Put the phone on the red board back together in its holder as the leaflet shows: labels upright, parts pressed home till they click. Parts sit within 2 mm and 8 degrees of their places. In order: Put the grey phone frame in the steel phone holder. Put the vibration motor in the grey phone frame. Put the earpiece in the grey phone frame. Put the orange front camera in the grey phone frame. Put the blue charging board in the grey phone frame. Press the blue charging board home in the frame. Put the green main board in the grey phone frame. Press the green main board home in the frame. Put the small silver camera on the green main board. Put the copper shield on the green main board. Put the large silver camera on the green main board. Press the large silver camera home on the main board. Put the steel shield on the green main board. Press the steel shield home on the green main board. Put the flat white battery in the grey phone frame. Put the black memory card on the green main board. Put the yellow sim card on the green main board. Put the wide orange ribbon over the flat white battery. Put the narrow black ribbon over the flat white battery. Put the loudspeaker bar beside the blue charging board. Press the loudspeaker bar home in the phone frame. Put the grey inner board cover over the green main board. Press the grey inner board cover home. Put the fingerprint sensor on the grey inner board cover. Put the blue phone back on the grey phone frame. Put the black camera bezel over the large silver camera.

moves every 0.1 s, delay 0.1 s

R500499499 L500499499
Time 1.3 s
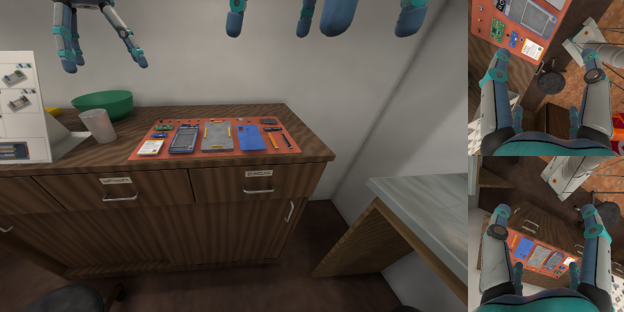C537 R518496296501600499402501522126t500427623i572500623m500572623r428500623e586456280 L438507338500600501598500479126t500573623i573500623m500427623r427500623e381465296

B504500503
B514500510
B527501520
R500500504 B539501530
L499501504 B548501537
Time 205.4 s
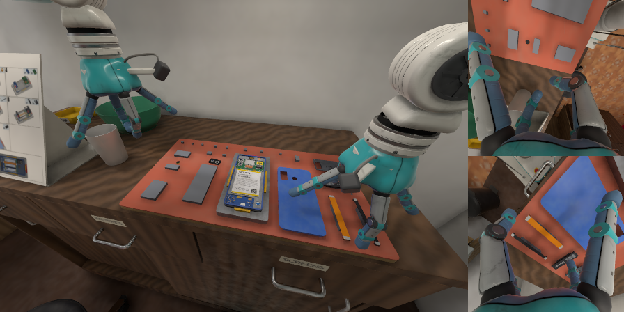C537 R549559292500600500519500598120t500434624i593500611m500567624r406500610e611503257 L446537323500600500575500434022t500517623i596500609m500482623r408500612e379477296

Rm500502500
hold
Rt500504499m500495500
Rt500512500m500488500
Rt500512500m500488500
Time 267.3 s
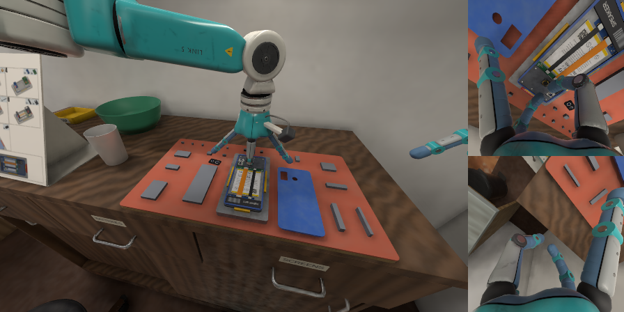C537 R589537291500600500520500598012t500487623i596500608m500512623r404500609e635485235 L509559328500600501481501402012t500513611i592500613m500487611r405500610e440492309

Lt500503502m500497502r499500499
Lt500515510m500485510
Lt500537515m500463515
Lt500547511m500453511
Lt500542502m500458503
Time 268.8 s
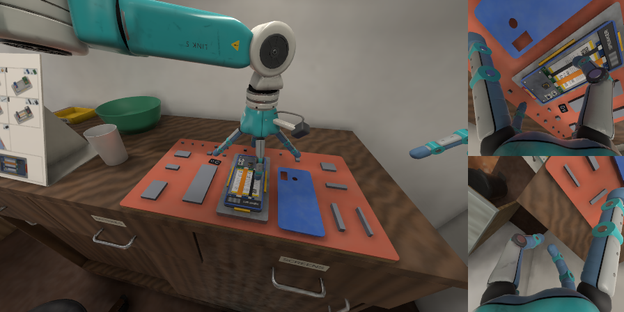C537 R589537291500600500520500598012t500487623i596500608m500512623r404500609e635485235 L511557326500600501497501400106t500559624i596500609m500440624r405500610e442491309

L515498484499470500500t500495500m500510500
L515498485500470500500t500494500m500505500
L515498485500470500500t500493500m500504500
L515498485500470500500t500501500i500500499m500504500r499500499
L515499484500470500500t500497500i498500501m500512499r501500500
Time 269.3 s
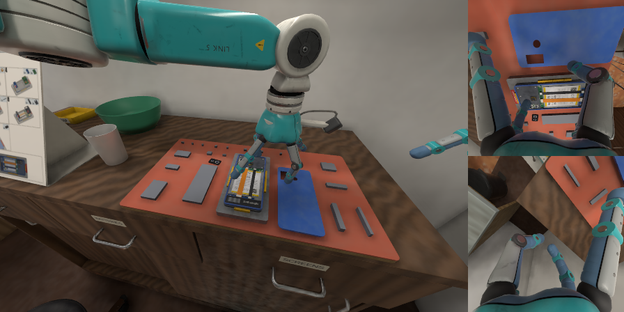C537 R589537291500600500520500598012t500487623i596500608m500512623r404500609e635485235 L520556317500600501554501416083t500549623i596500609m500453623r405500610e449494306

L515500484500470500500t500498500i500500499m500501500r499500499
L515500485500470500500t500496500r498500498
L514501485500470500500i502500498r498500498
L513502486500474499500i504500496r497500497
L510502489500479499500
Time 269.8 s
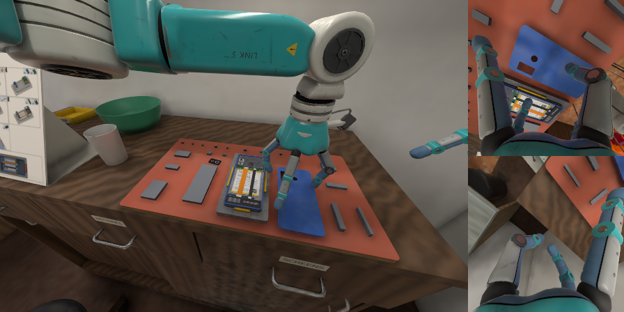C537 R589537291500600500520500598012t500487623i596500608m500512623r404500609e635485235 L527556310500600500588500452076t500546623i592500612m500457623r407500611e457497302

L506503493500486500500
L504504495500492500500
L502503498500496500500
hold
hold
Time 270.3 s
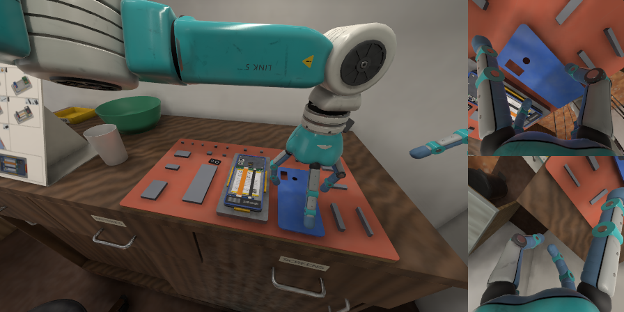C537 R589537291500600500520500598012t500487623i596500608m500512623r404500609e635485235 L532559306500600500598500481077t500546623i592500612m500455623r407500612e460499300

hold
hold
L500506499501501500500
L500513499e502510495
L500514498500501500500
L500509498
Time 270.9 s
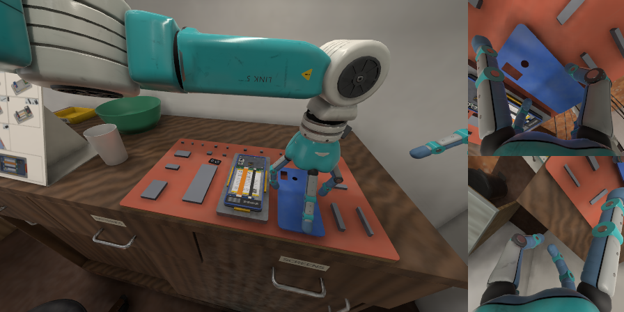C537 R589537291500600500520500598012t500487623i596500608m500512623r404500609e635485235 L532562306500600501598500480077t500546623i592500612m500455623r407500612e460501299

L500504500
hold
L499499499
hold
hold
